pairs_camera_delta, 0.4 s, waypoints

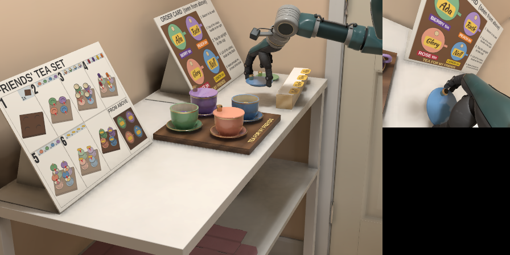R 207 -149 1933, 2 93 37, -53 -30 79, 79, tips 15 1 124, 24 94 126, 6 95 125, -10 42 58, -22 41 52. Base. Camera 1433, -2 -93 -36

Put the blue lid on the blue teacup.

position x=-35 y=+19 z=-136 rotation rx=-0.4 ry=+0.3 rz=-0.1 grip=-15 thumb thumb_x=+0 thumb_y=+8 thumb_z=+1 index index_x=+0 index_y=-5 index_z=+1 middle middle_x=+0 middle_y=-4 middle_z=+0 ring ring_x=+0 ring_y=+0 ring_z=+0 little little_x=+0 little_y=+0 little_z=+0
